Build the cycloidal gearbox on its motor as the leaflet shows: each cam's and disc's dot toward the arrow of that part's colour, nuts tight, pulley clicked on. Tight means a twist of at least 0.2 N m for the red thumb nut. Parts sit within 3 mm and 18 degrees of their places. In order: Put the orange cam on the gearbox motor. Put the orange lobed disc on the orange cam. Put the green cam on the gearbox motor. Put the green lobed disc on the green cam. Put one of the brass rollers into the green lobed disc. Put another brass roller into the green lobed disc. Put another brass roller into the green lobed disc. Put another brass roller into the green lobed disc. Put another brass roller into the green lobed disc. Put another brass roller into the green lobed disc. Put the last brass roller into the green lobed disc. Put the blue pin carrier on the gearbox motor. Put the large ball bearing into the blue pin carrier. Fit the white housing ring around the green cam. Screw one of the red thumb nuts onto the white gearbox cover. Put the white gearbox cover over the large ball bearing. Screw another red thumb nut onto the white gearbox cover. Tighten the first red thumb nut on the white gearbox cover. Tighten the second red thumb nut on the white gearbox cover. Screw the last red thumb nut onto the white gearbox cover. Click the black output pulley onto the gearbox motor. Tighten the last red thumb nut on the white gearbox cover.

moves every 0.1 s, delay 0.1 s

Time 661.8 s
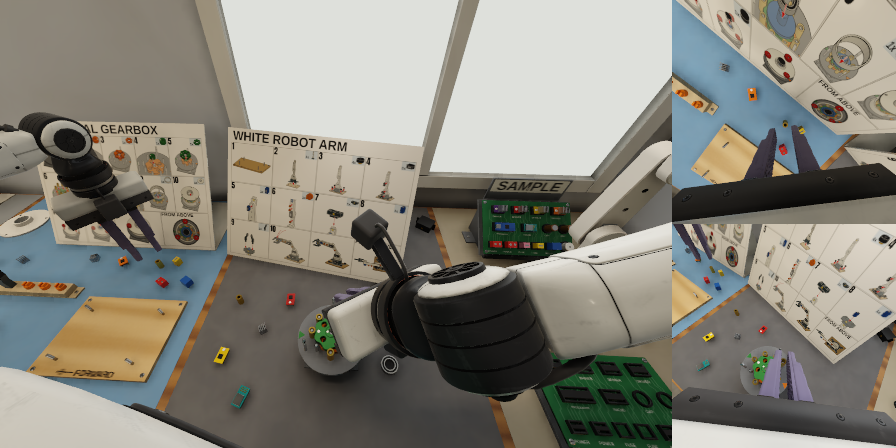C543 R501592302473581553589500545010e589509268 L393607340500600500571500570028e366536270 E518544

R500516500
R500513500 L500500500
R500509500
R500505500
hold
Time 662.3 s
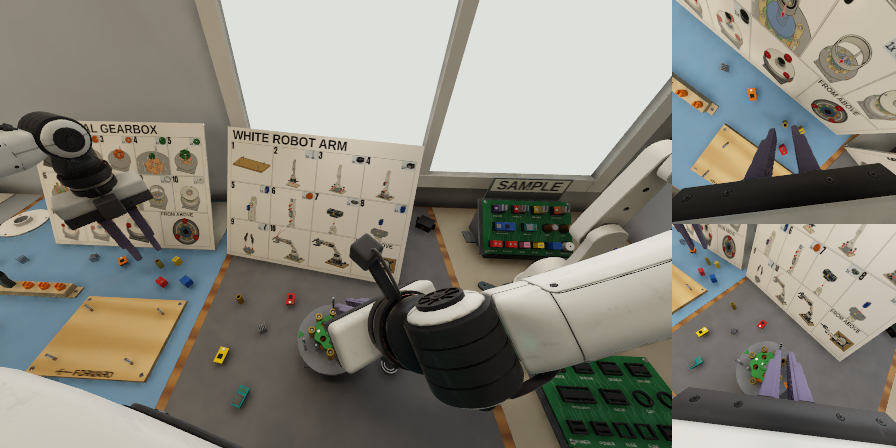C543 R501599302473581553589500545010e588513270 L393607340500600500571500570028e366536270 E518544

hold
R500503500 L500506502
R500506500 L500513503
R500508500 L500518503
R500506500 L500520502
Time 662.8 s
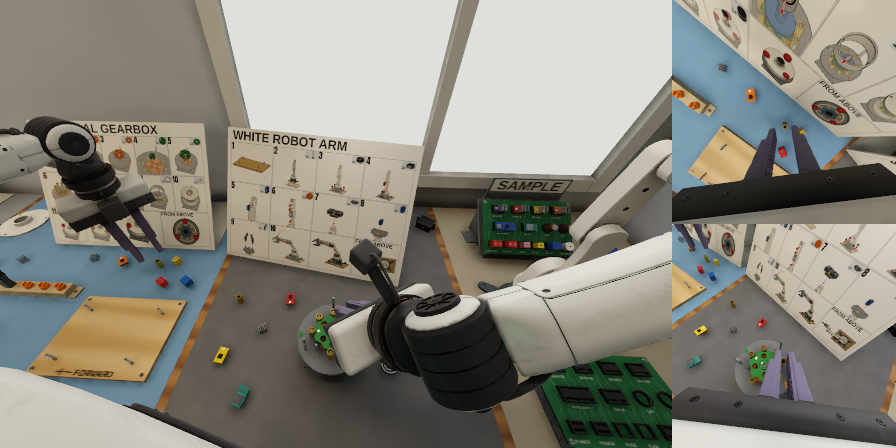C543 R501601302473581553589500545010e587515271 L393610341500600500571500570028e367536270 E518544

R500504500 L500517501
L500511500
L500505500
hold
L500500500
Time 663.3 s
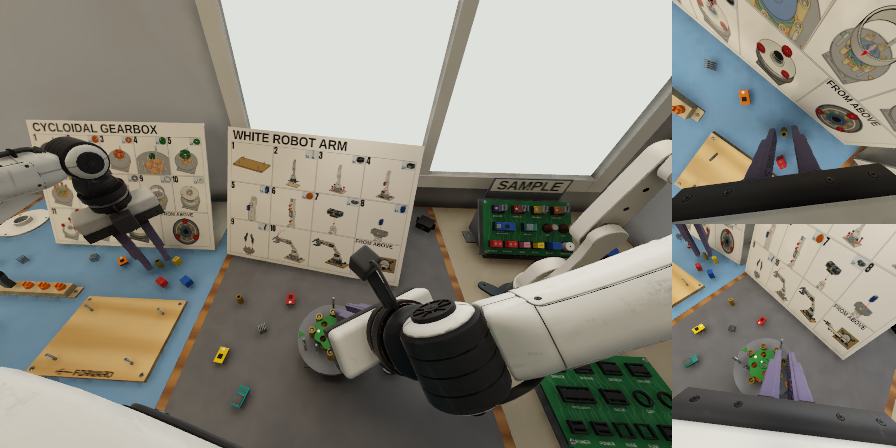C543 R501603302473581553589500545010e587517272 L393617341500600500571500570028e367537272 E518544

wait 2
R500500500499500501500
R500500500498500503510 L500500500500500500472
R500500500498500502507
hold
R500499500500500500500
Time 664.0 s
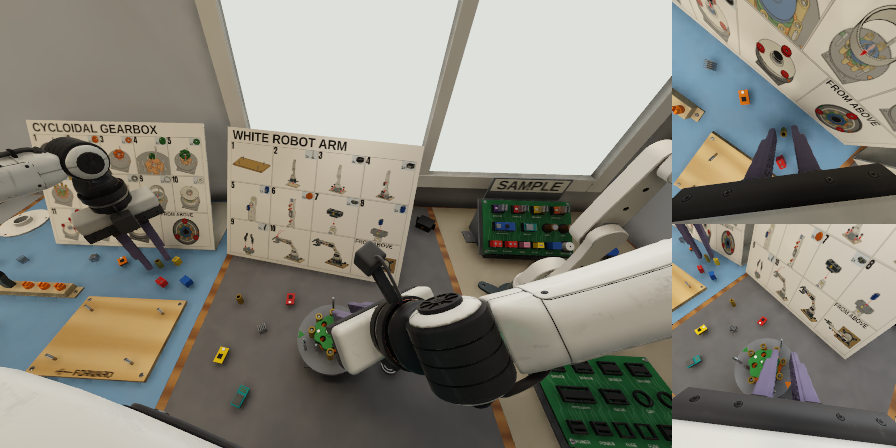C543 R501603302471581551589503545020e589517271 L393617341500600500571500570028e367537272 E518544

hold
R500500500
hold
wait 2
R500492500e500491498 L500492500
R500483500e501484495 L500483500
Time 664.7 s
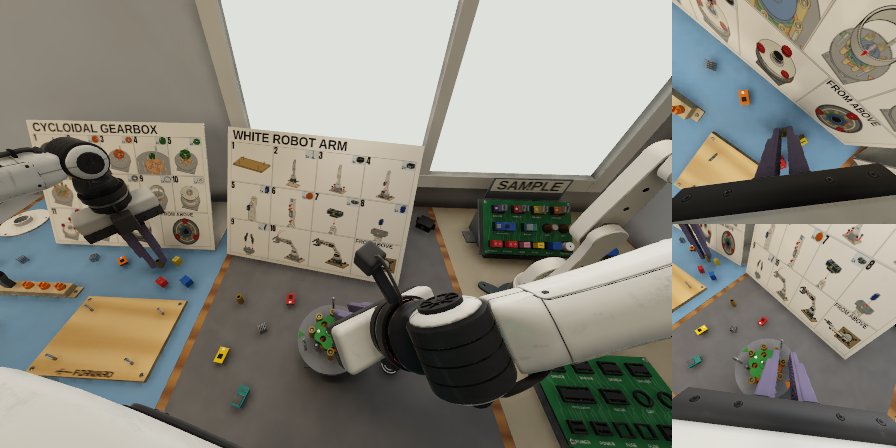C543 R501603302471581551589503545017e589517271 L393617341500600500571500570011e367537272 E518544

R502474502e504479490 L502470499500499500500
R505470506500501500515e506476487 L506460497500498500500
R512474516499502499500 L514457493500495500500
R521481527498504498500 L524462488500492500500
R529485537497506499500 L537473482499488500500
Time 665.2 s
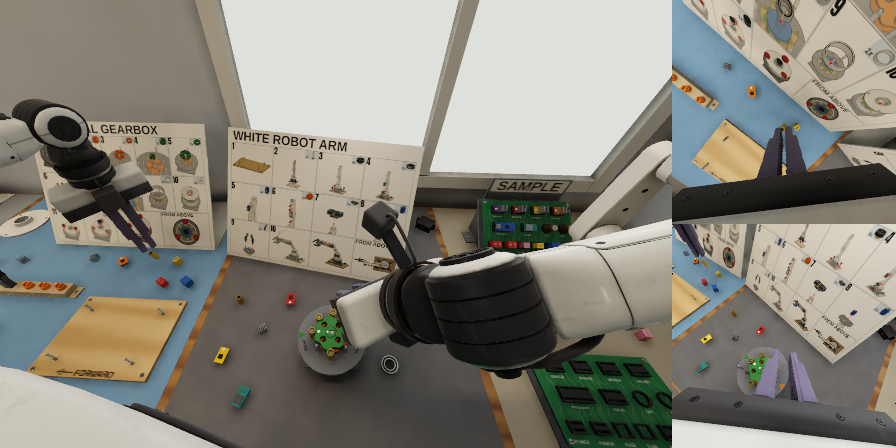C543 R504591305473582551590503544017e592507265 L396600340500600501568499573000e366535270 E518544

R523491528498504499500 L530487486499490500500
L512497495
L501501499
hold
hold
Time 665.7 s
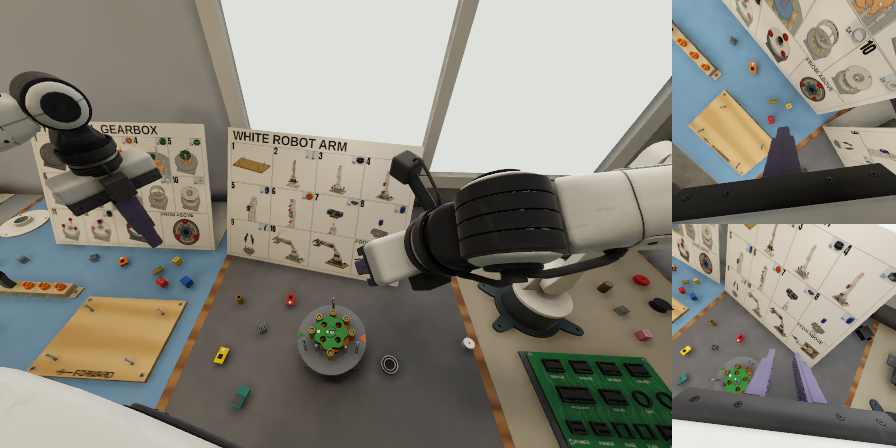C543 R513586316476583550592503539032e596505261 L407593334500600501559500581000e367535271 E518544

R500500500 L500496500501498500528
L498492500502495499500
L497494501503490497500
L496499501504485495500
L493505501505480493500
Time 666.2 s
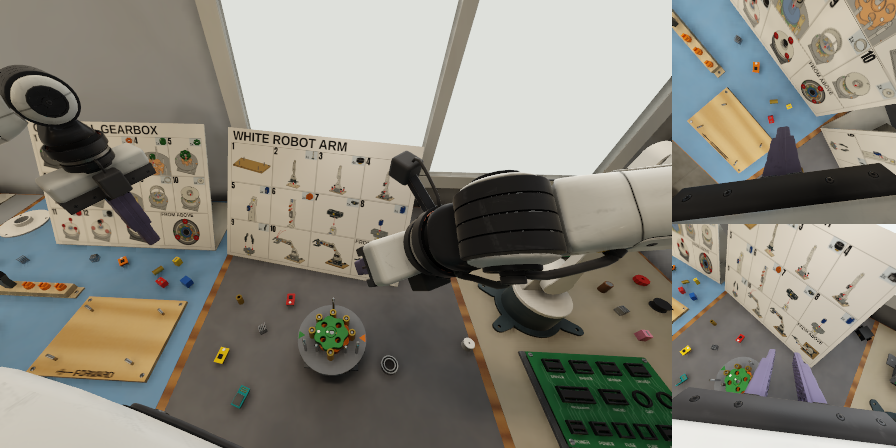C543 R512586316477583550592502539032e596505262 L406591334502600503552496586008e366535269 E518544

L492509502506475491500
L491511502506471489500
L490511502506470487500
L490511502505471486500
L491511502504471485500e497499473
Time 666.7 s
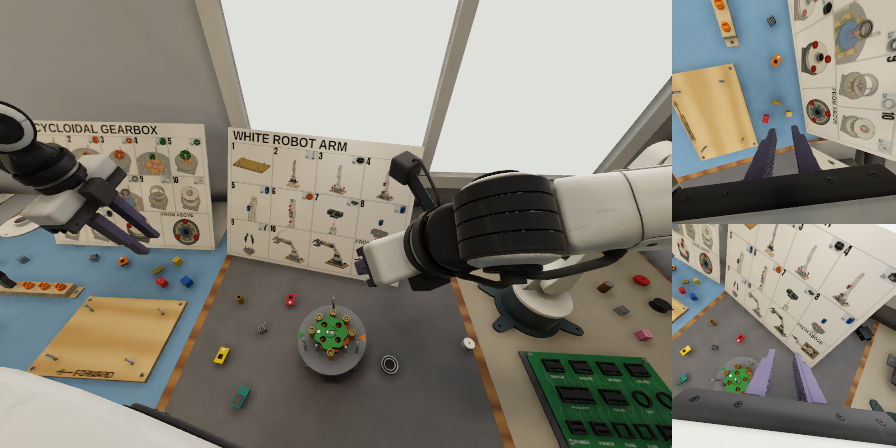C543 R512586316477583550592502539032e596505261 L402596335515597518503481598028e362532254 E518544

L491511502503472484500e498501474
L490511502502472483500
L490511502501473483500
L491511501501475483500
L492510501500479485500
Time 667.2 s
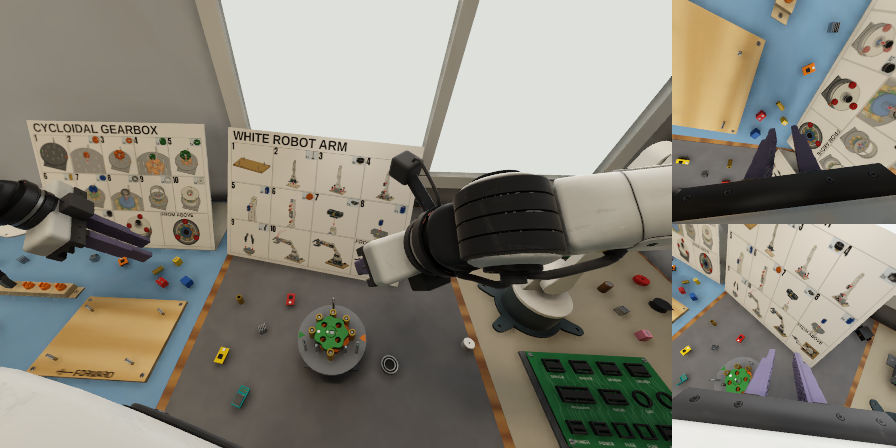C543 R512586316477583550592502539032e596505261 L396602337530589535447485583028e361532240 E518544

L493510501499484487500
L495512501500489491500
L497512500500494495500
L499506500500497498500
hold
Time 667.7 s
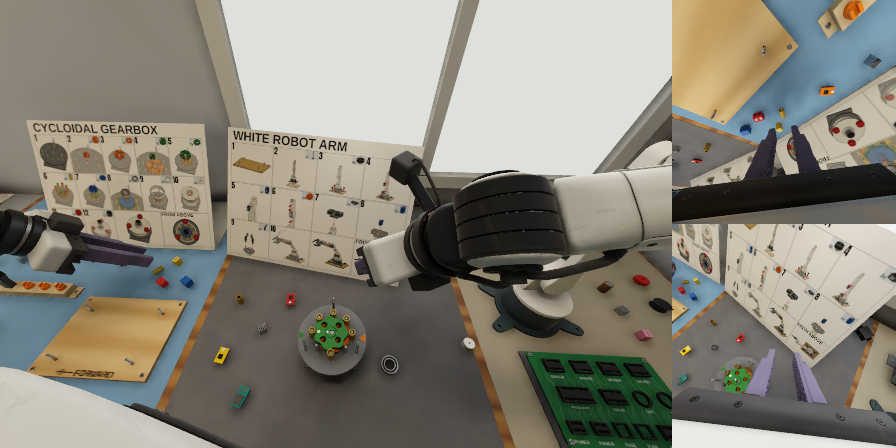C543 R512586316477583550592502539032e596505261 L393608337537582544424500565028e361532235 E518544

hold
hold
hold
L501507500500499500500
L501514501500498500500
L501520501500498500500
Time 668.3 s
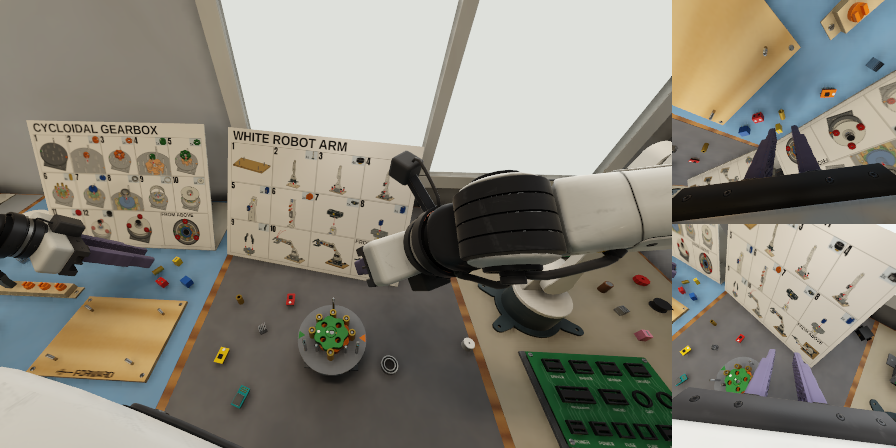C543 R512586316477583550592502539032e596505262 L393609337537582544423500564028e361532236 E518544

L500522501
L500519500500499500500
L500513500500499500472
L500506500
hold
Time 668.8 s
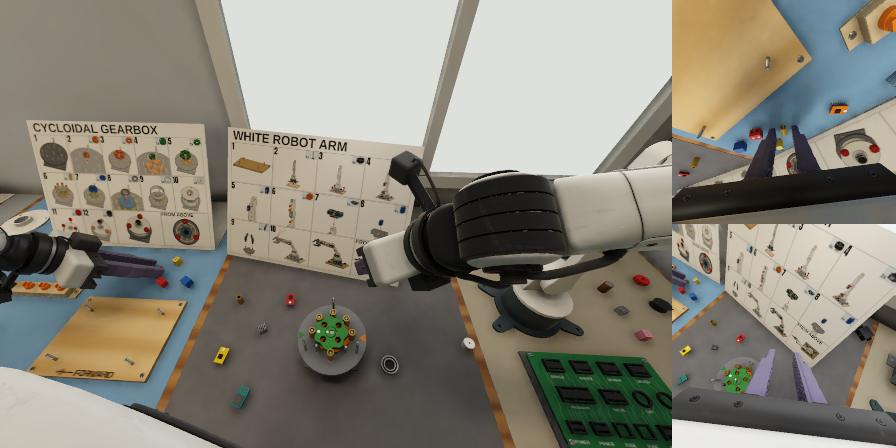C543 R512586316477583550592502539032e596505261 L393619337536582545421500562028e361533239 E518544

hold
hold
hold
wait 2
L500493500
L500484500e500502492
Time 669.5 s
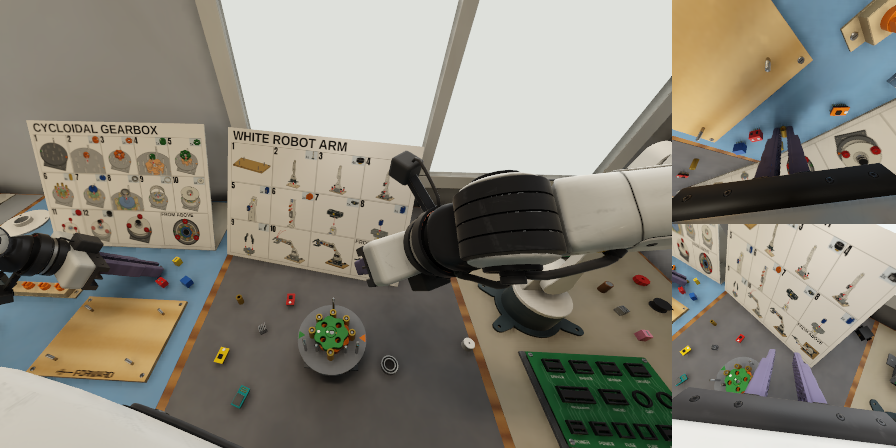C543 R512586316477583550592502539032e596505261 L393619337536582545421500562011e361533239 E518544

L501477499499499499500
L502473499497496497500
L504476498493491493500
L506480497490486490500
L509484496487480486500
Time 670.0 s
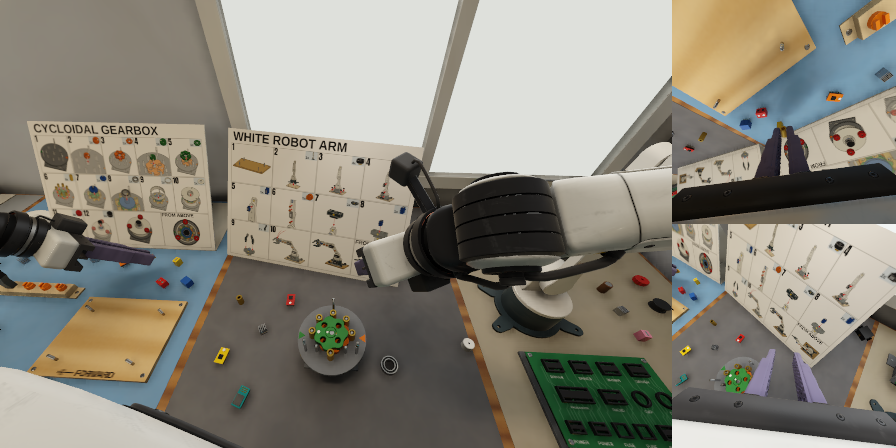C543 R512587316477583550592502539032e596505262 L395607337537582543416510553011e361532236 E518544

L512486495483476483500
L514487495481474482500
L515489495480473482500
L519491494479474482500
L523492494478475482500
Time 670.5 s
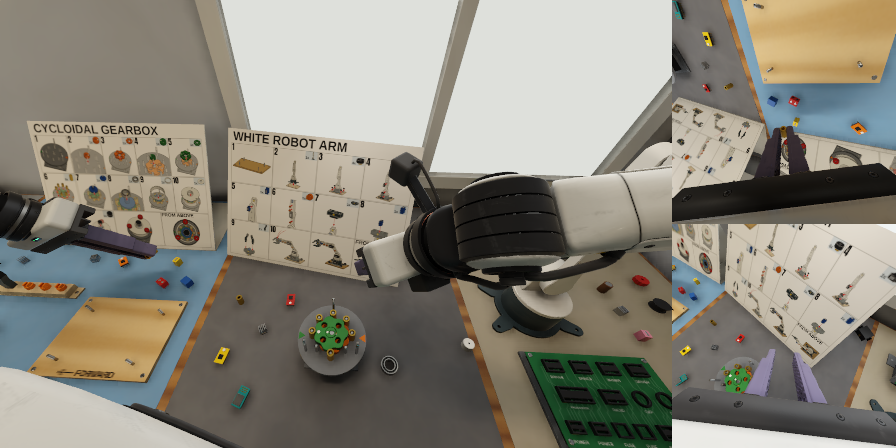C543 R512587316477583550592502539032e596505262 L402600334545583534412548500011e361529237 E518544

L528493494478476482500
L533494494478476481500
L539496495477477481500
L544499496476479482500
L547502497475479482500
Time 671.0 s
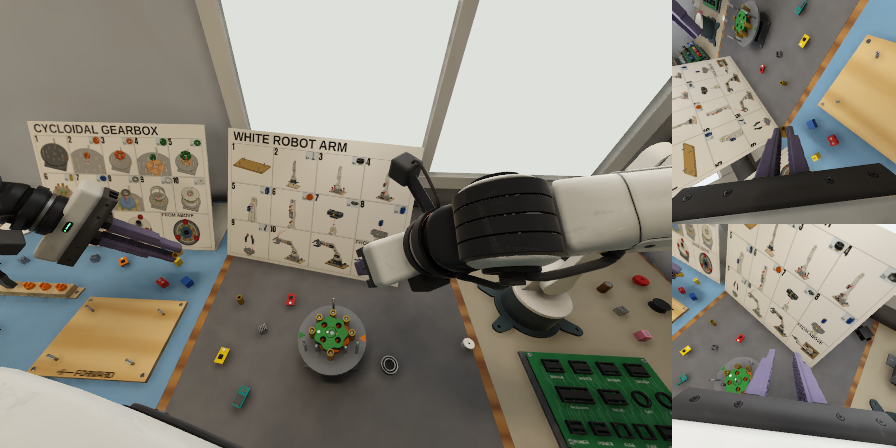C543 R512587316477583550592502539032e596505262 L420597331560577523446560441011e361528243 E518544

L548505498475479482500e501508520
L547508498474480484500
L545511498473480485500
L541514498473481486500
L536517498474483488500
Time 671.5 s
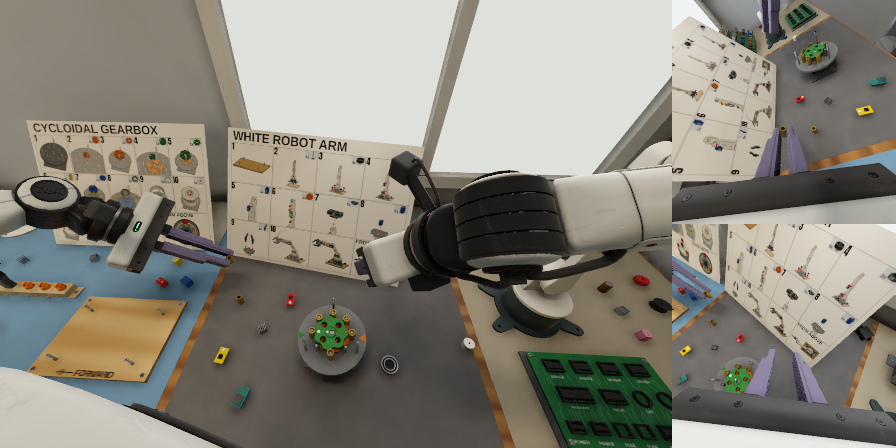C543 R512586316477583550592502539032e596505261 L446601329575564513491529405011e362531256 E518544

L528520499479487491500
L520523499485490493500
L510526500492494496500
L503527500
L500522500
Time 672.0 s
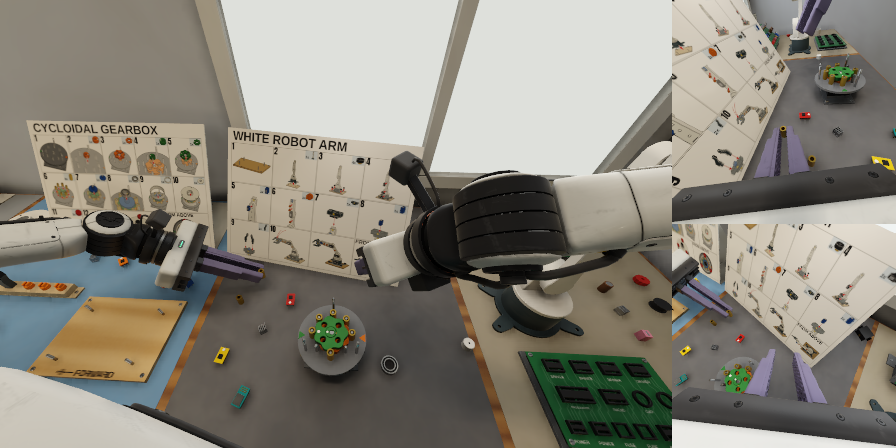C543 R512586316477583550592502539032e596505262 L457614329582557510512500401011e366537268 E518544

L499515500
L499507500
L499502499500500501517
hold
L500500500
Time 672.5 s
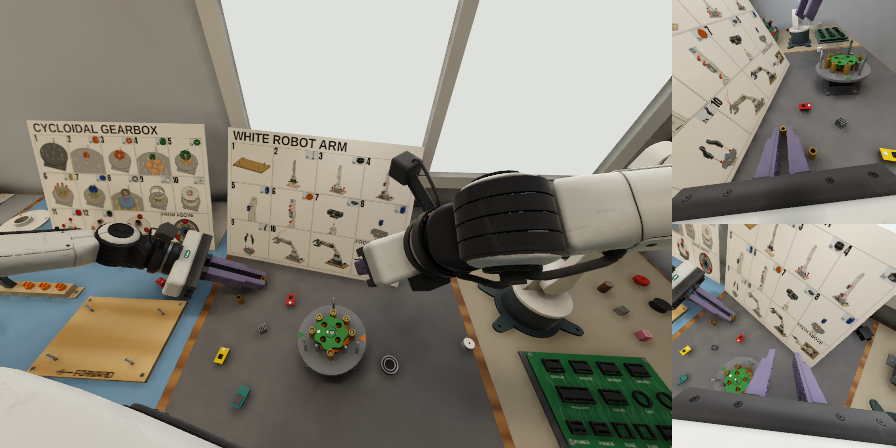C543 R512586316477583550592502539032e596505261 L457619329581558510512500401011e367539270 E518544

hold
hold
hold
R506497505 L500492500
R513494511499501500500 L500484500
R523489518498502499500 L500480500
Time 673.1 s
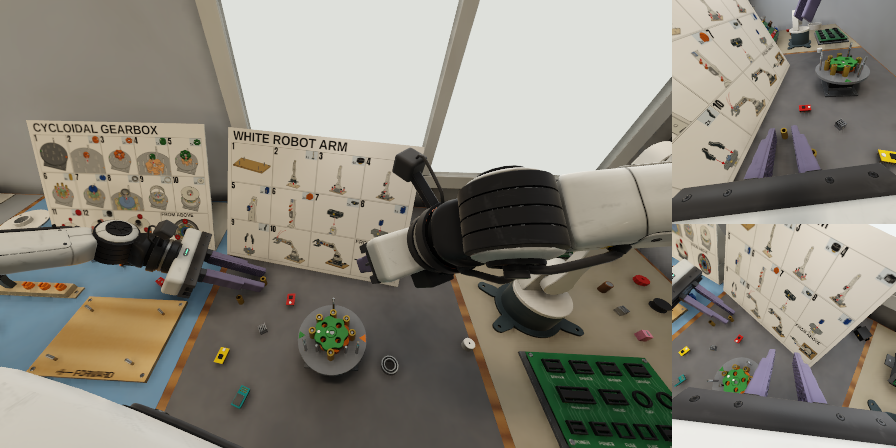C543 R514586317477583550592503539032e597505261 L457617329581558510512500401028e367539270 E518544

R531484526498502499500 L501481500500501502500
R538479533499502499500 L502487500500502506500
R544476538499503498500 L503492500499502510500
R547475540499503497500e507499492 L504495500499503515500
R549475538500502496500e505499494 L504495500499504519500
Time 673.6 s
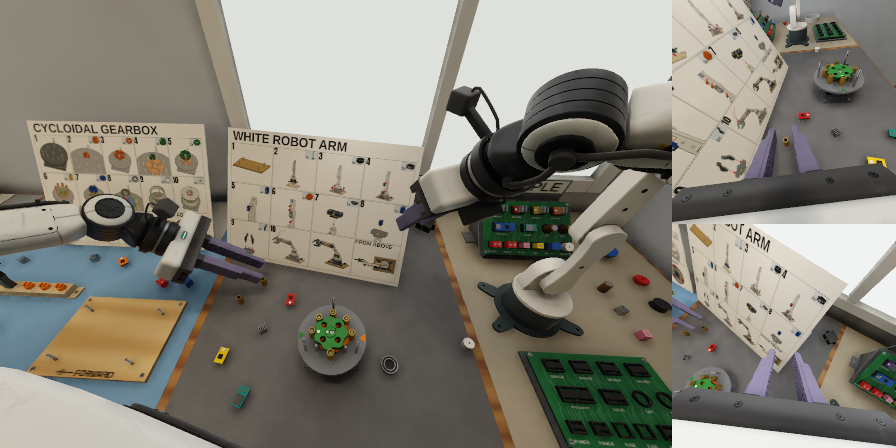C543 R534575334481586548594501534032e604506255 L458609329574567507509501400028e366536268 E518544

R552475536502501496500e505500495 L503495500499504522500
R554477534503501495500 L502495501499504523500
R556479533503502494500 L502495501499503520500
R556481533502503495500 L501496501499503517500
R556481533502504495500 L500499500499502512500
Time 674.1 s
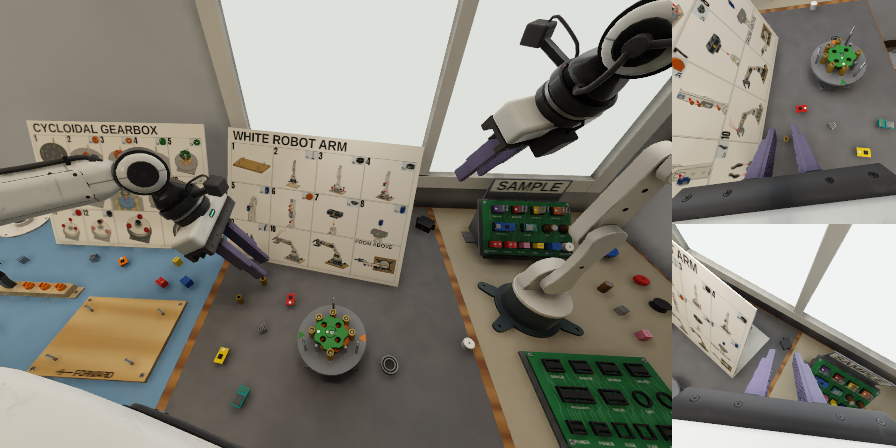C543 R564562353489585551595493532032e607506253 L460606329544590502501501400028e371540279 E518544

R556482532503505496500 L501501500499501507500
R557487527503507497500 L500501500499501504500
R558494519503509498500
R559505506502510499500
R559513493502511500500
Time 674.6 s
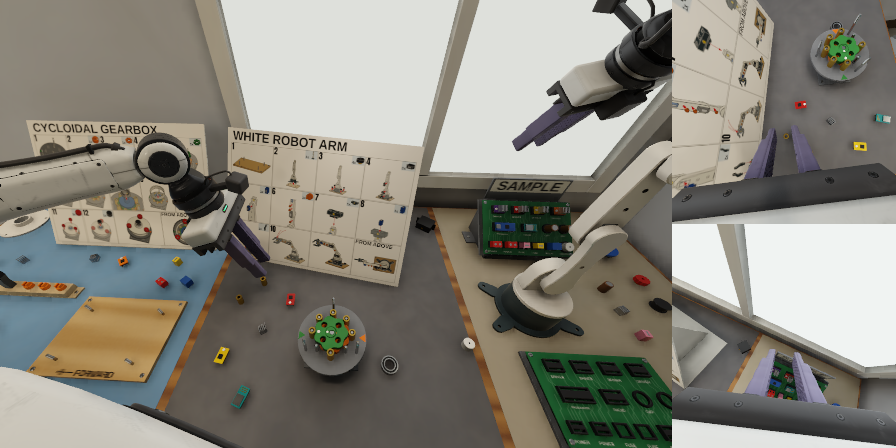C543 R595556367500584554597488520032e605510256 L460606329534594500499500400028e375541286 E518544

R558522483502511501500
R556528477501511503500e525511474
R553532476501511503500
R551535478502511503500
R550541483502512504500
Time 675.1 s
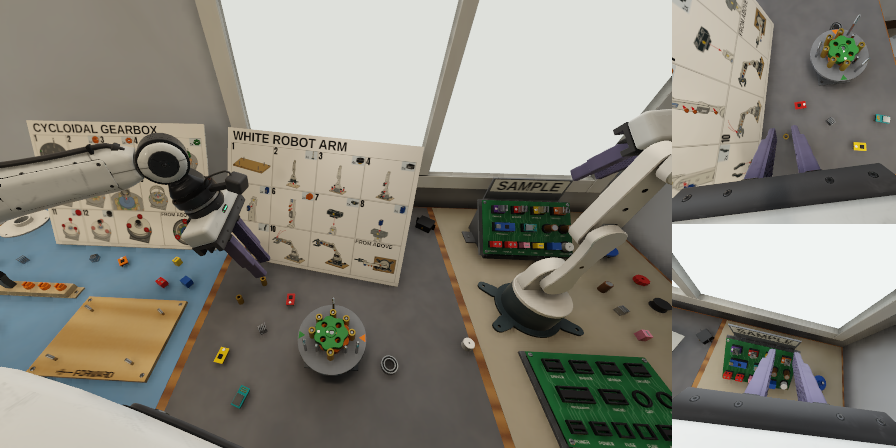C543 R626570356508583556600492499032e617516245 L460606329534594500499500400028e375541286 E518544

R549544489502512504500
R549544494502511503500
R548542496502509503500
R542538497502508502500
R534534498501506501500
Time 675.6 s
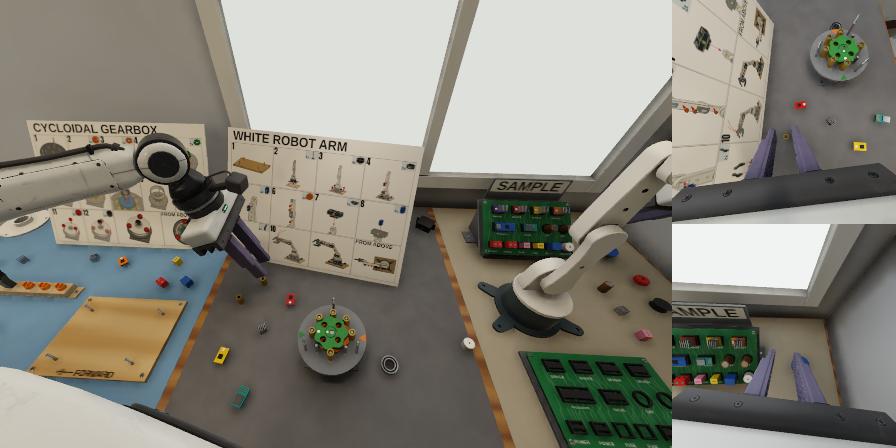C543 R653594351513582556598499479032e621529242 L460606329534594500499500400028e375541286 E518544

R521526499501504500500
R510519500
R504509500
hold
hold
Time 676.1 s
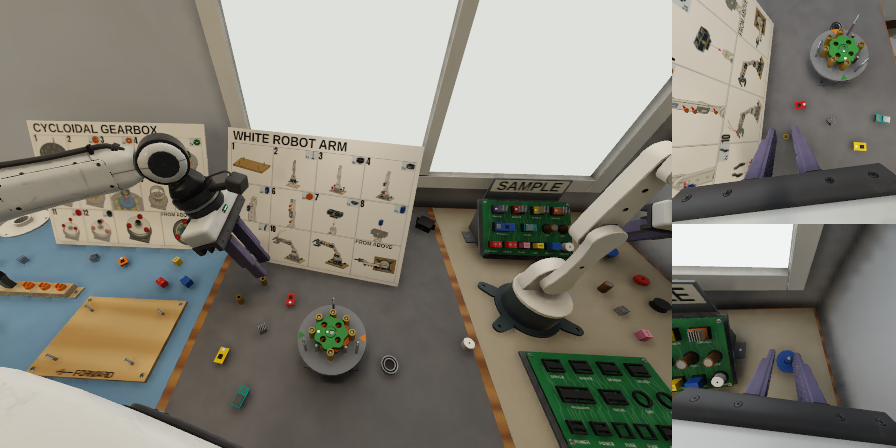C543 R661605351515581557596500474032e619538245 L460606329534594500499500400028e375541286 E518544

hold
hold
L500506500
L499513499
L499518499
L499519500e500501500
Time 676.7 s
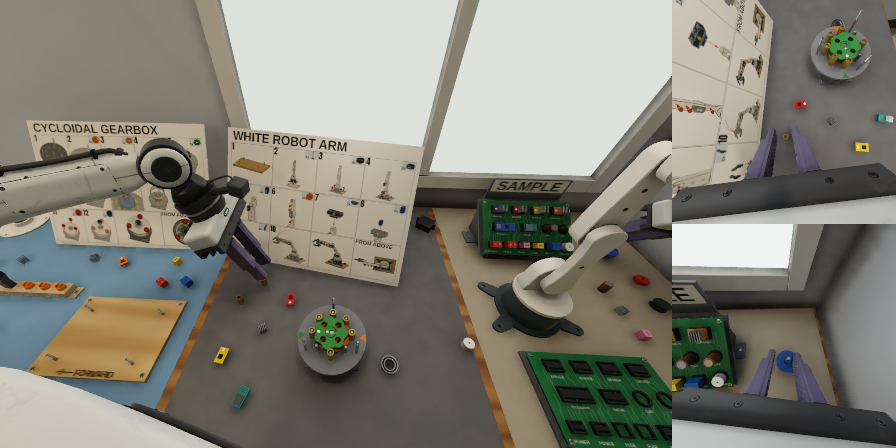C543 R661604351516581557596500474032e619538245 L460609329534594500499500400028e375542286 E518544

L500517500e500499501
L500511500500500500472e500502500
L500505500e500502500
hold
hold
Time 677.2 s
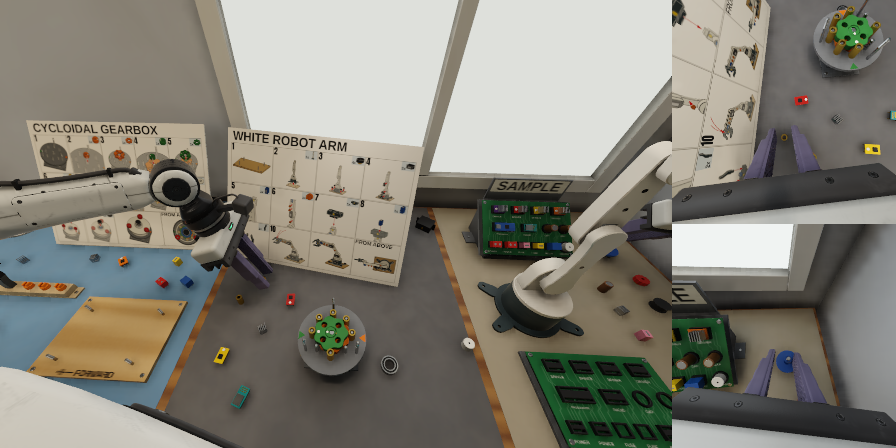C543 R661604351516581557596500474032e619538245 L459617329534594499499500400028e376543286 E518544

L500500500
hold
hold
hold
L500492500
L500482500
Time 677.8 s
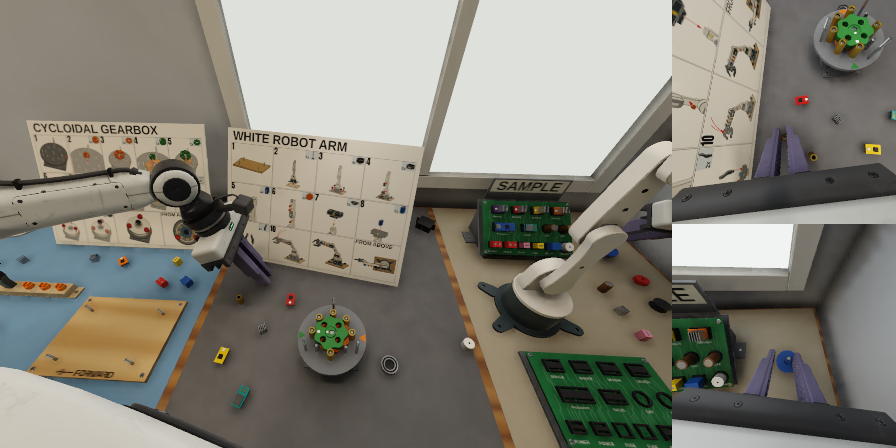C543 R661604351516581557596500474032e619538245 L459616329534594499499500400011e376542286 E518544

L501470499
L502460497500501500500
L506458492500503500500
L511462486500506500500
L518473476500510501500
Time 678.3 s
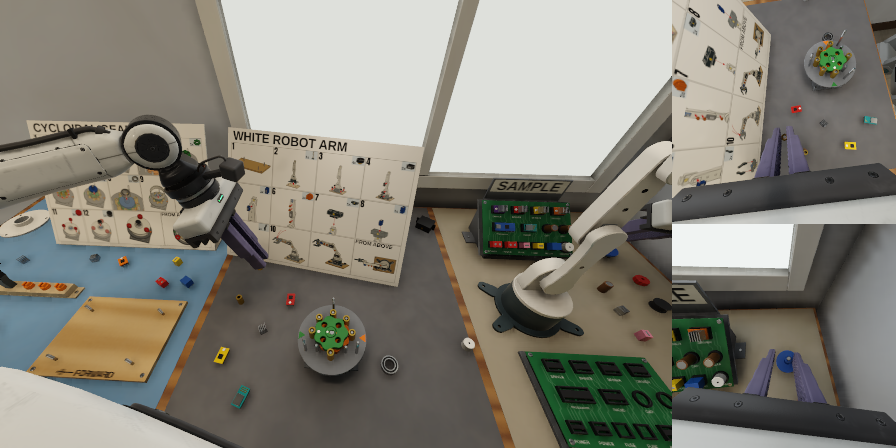C543 R661604351516581557596500474032e619538245 L461597326534594499496501400011e375539286 E518544

L526484467500513501500
L533490458499516501500e516497521
L538491452499519500500
L539491450499520499500
L537492452499520499500
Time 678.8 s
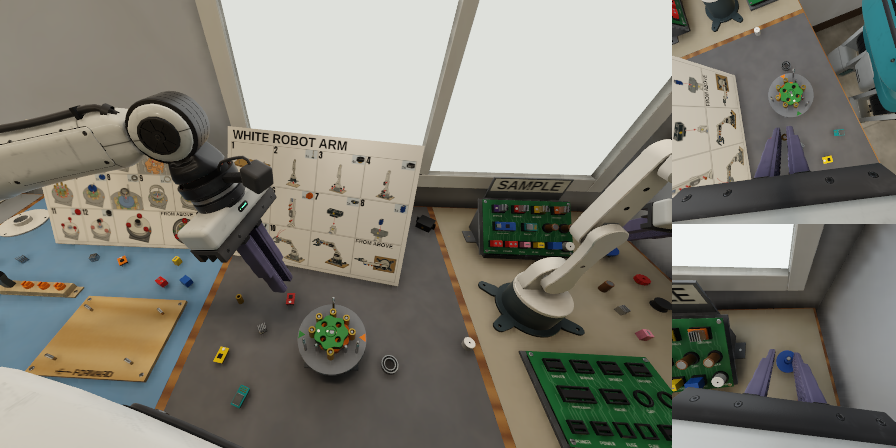C543 R661604351516581557596500474032e619537245 L478589305531595490467500406011e383537295 E518544

L531497460499517499500
L524503470499512499500
L514509482499507499500
L506512491499503499500
L502508497
